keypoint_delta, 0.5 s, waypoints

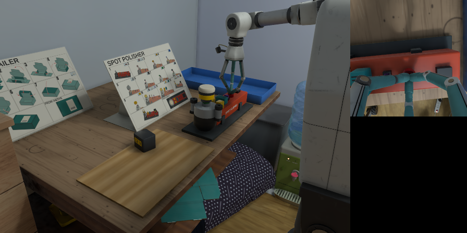R 247 450 1187, -1 100 1, 95 0 32, 0, tips 0 -3 198, 3 4 199, -5 4 198. Base. Camera 1297, 0 44 90, 100 0 0

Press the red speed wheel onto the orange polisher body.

R501498502496500495505500498t500494501i505501501m497502501 B500500500
